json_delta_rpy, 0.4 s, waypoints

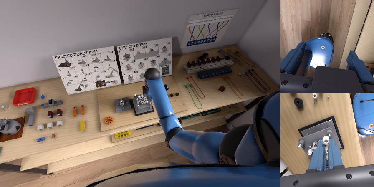R 519 -190 1011, 0 0 -100, -98 18 0, 11. L 102 548 1012, 0 1 -100, 100 -8 0, 94. Base. Head -15 57. Camera 98 -17 1758, 53 -14 -84, -26 -97 0

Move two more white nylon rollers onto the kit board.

{"right": {"position": {"x": -8.1, "y": -114.5, "z": -61.8}, "rotation": {"roll": -0.1, "pitch": 0.1, "yaw": 0.0}, "grip": 0.00}, "left": {"position": {"x": 0.1, "y": -0.7, "z": 0.6}}, "base": {"forward": 0.0, "left": 0.1, "turn_left": 0.0}}
